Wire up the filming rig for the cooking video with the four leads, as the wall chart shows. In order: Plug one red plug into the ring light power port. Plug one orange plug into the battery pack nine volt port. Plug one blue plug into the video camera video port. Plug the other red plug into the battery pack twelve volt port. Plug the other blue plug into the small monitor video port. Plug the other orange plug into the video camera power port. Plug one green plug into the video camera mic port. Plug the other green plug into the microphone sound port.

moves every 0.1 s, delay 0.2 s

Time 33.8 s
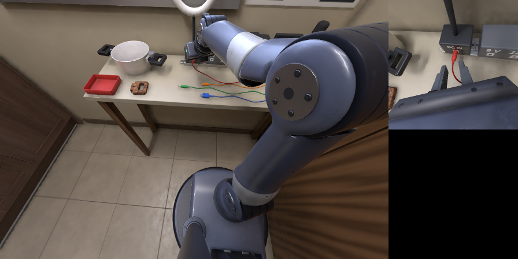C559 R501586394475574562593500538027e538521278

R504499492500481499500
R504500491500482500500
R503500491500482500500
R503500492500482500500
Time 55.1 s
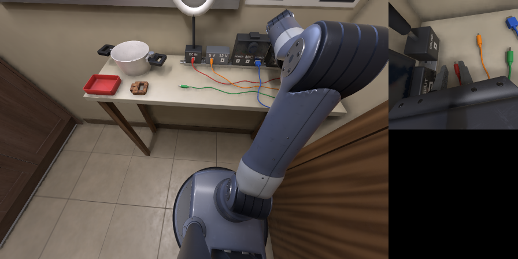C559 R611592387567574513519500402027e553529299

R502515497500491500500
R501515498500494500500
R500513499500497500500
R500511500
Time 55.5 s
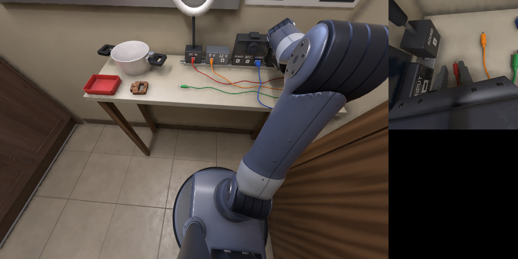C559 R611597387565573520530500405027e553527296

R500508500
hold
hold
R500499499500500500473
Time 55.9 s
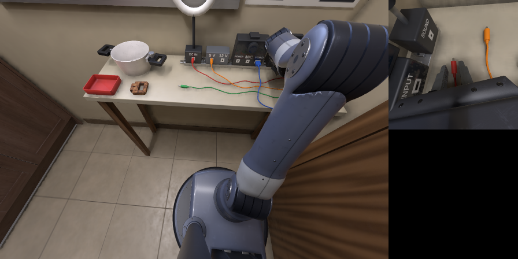C559 R611602387564573522532500405027e553528297

hold
hold
hold
hold
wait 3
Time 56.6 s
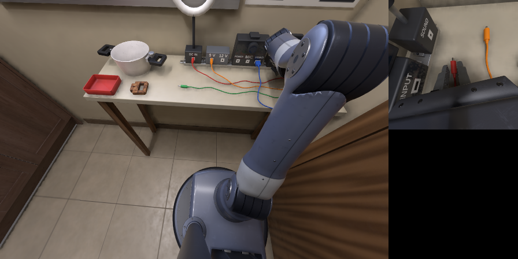C559 R611602387564573522532500405016e553528297

hold
hold
R499491494500497500500
R497483489500494500500
R486479489500491500500
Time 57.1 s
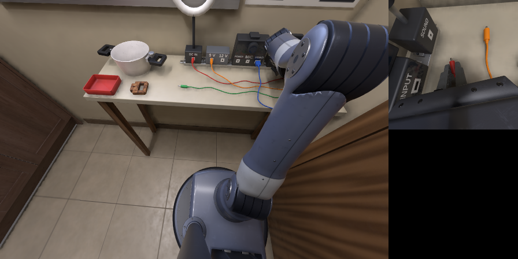C559 R611601386564573522533500406011e553528297

R473479492500487500500
R461482497500484501500
R455485501499482501500
R453487502499482501500
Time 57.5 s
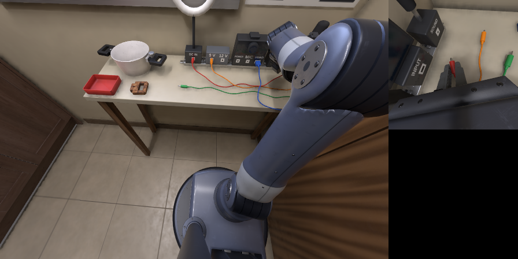C559 R603593383560573533548500412011e550523286

R453487503500482501500
R452489504500482501500
R453492505499482501500
R453495507499482501500
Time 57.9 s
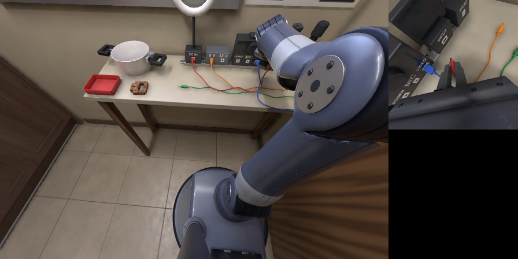C559 R582587384548574547570499429011e545521275

R452498508499481501500
R453501509500482501500
R453503510500482501500
R453505511499482501500
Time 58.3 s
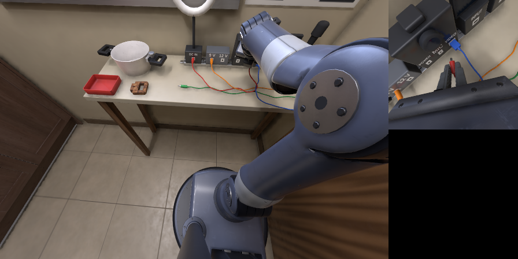C559 R561585387533575557587499451011e543520271

R454505511499482501500
R461508512500484501500
R471510513500486501500
R485512513500489501500
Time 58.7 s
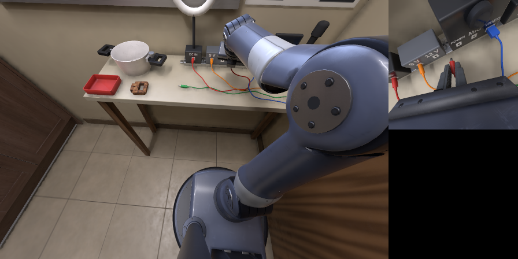C559 R540587391516576563597499475011e542520272

R495512512500493501500
R500508507
R501502502500499500500
hold
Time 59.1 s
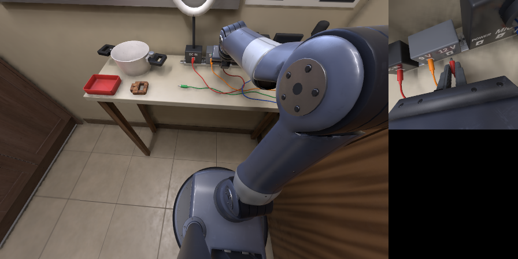C559 R534593397507576564599500489011e541521278

hold
R501500499
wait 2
R501499502
R501499506500499500500
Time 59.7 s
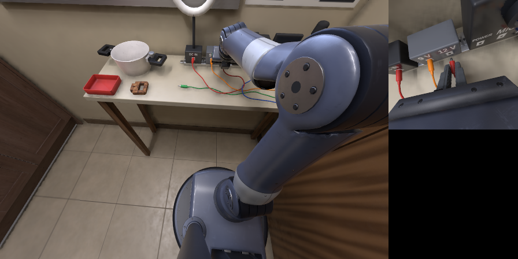C559 R534593397507576564599500490011e541521278

R501499507
R501499506
R501499506
R501500508
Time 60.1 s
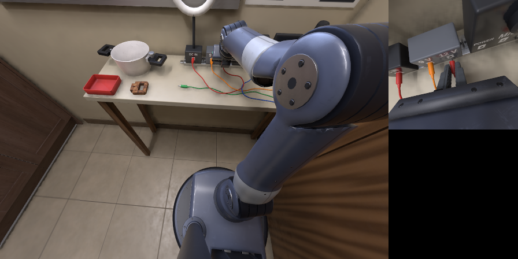C559 R534593399506576564600500491011e541522280

R501500510
R501500512
R501500511
R501500507
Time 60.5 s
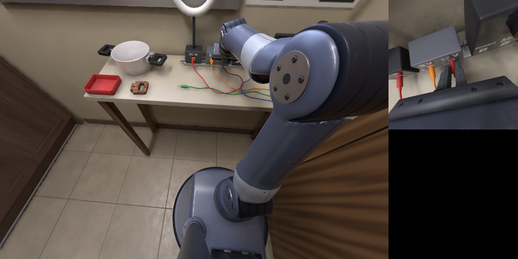C559 R535593402506577563600500491011e541522283

hold
hold
R501499502
R501499498
hold
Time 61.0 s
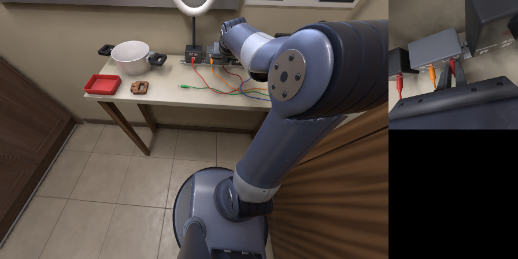C559 R535593402506577563600500491011e541523284

R500499498
hold
hold
R501499499500500500513
